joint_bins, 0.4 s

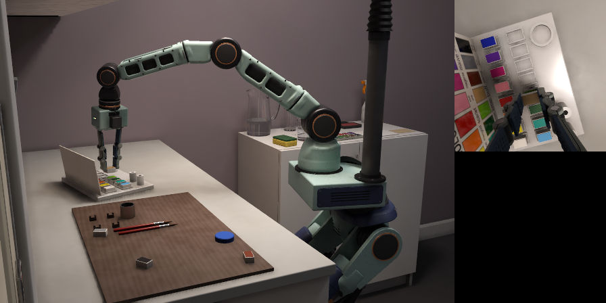R joints 6 48 -1 58 -6 70 55, 682 -104 77, 7 -12 -99, -87 -50 0, 29. Torso joints 228. Base. Camera 534 1446 482, -14 -96 -24, -99 15 -1

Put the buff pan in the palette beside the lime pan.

135 140 128 111 129 131 117 35 128 128 128 128
